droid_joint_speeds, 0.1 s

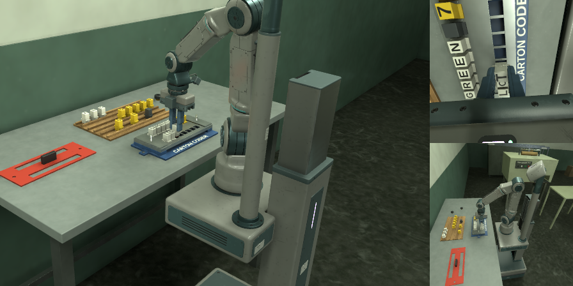R joints 49 -13 42 142 12 48 -106, 322 -8 71, 1 0 -100, -100 -1 -1, 19. Torso joints 431. Base. Camera -621 1141 723, 51 -75 -43, -81 -59 7

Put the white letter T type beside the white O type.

[0.00, 0.06, 0.03, 0.04, -0.03, -0.09, 0.04, 0.92, 0.000, 0.000, 0.000, 0.00]
